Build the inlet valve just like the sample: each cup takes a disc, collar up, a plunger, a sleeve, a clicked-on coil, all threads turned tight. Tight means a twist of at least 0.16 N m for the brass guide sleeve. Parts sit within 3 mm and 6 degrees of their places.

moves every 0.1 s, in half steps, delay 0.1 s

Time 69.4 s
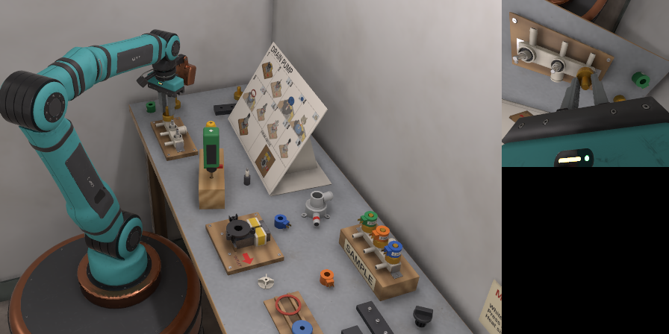C537 R434763668500600500412500547023

R500496500500360500500
R498496501500358500500
R497498499500358500500
R499498498500358500500
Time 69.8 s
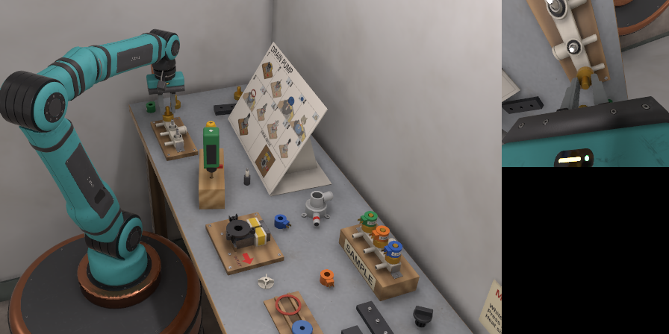C537 R434763668500600500406500466023

R499498498500360500500
R499498498500360500500
R499498498498360501500
R499498498498360501500
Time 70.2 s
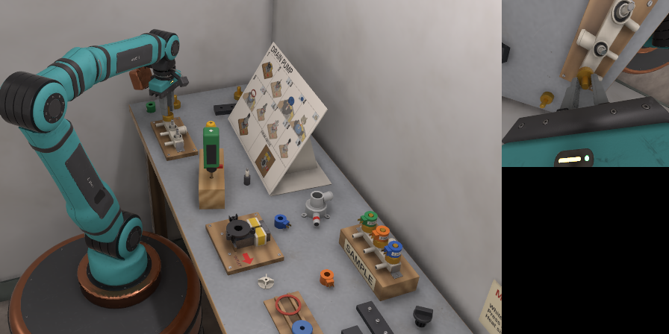C537 R434763668501600500462500408023

R500498500498360501500
R498498501500360500500
R498498501500366500500
R499498498500378500477
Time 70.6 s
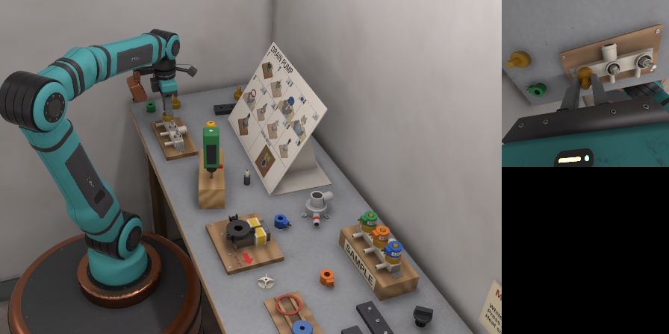C537 R434763668500600500543500410023

R499498498500410500500
R499498498500450500500
R499498498500480500500
hold
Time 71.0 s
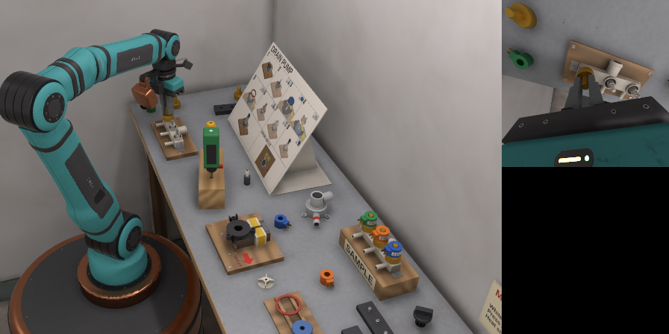C537 R434763668500600500580500440013

hold
hold
R499498498500534500500
R499498498500570500500
R499498498500606500500
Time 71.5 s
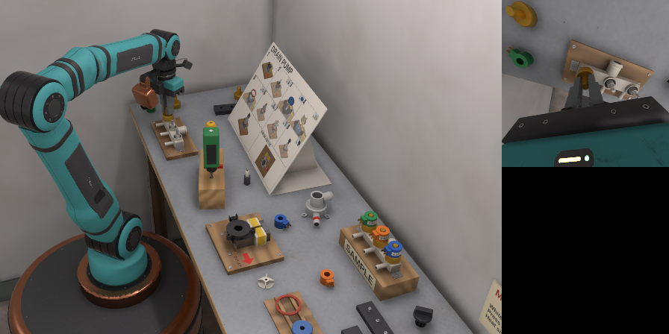C537 R434763668500600500578500438013

R499498498500626500500
R499498498500636500500
R497498499500640500500
R497498499500640500500
